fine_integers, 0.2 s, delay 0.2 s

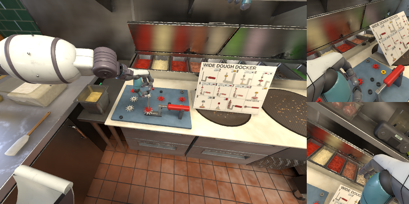R 682 -125 1461, 0 0 -100, 100 0 0, 119, tips 21 -14 152, 30 130 154, 6 130 155. L 563 156 1104, -4 -32 -95, -97 25 -4, 6, tips 25 -38 133, 28 -73 135, 9 -56 79. Base. Head 14 48. Camera 157 20 1500, 65 17 -74, 25 -97 0
68207,-12484,146106,-22186,-22191,24,11900,2126,-1356,15191,2995,12956,15361,573,13025,15452,56279,15618,110385,17593,-22922,3382,580,2471,-3835,13304,2758,-7330,13525,878,-5579,7861,0,0,0,2527,8332

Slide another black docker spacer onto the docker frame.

68211,-12494,146093,-22182,-22189,24,11900,2124,-1353,15192,2996,12954,15362,572,13023,15453,56289,15625,105510,17698,-22857,3381,0,2532,-4619,12985,2872,-6555,13126,881,-5582,7852,3,-11,1,2521,8304
